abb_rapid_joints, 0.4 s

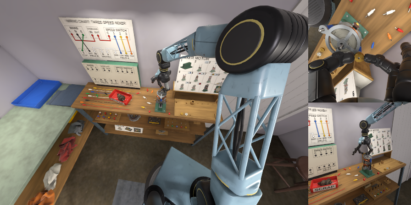R joints -33 33 18 95 -12 55 -6, 552 499 186, -1 -1 -100, 47 88 -1, 20, tips 0 -24 158, 30 106 170, 0 20 159, -30 106 171. Torso joints 532. Camera 15 242 807, 50 31 -81, 53 -85 0
MoveAbsJ [-32.7,33.0,18.3,94.7,-12.4,54.5,-6.2], vmax, fine, tool0;
g_MoveTo 20.3;
Set_thumb [0.0,-23.9,158.0];
Set_index [30.3,106.5,170.3];
Set_middle [0.0,19.7,159.0];
Set_ring [-30.3,106.4,170.6];
Set_torso [531.6];

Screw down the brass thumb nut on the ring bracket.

MoveAbsJ [-32.1,33.1,19.1,94.6,-12.7,54.6,-8.7], vmax, fine, tool0;
g_MoveTo 18.6;
Set_thumb [0.0,-23.5,158.3];
Set_index [30.3,108.4,168.8];
Set_middle [0.0,18.7,158.6];
Set_ring [-30.3,108.5,169.6];
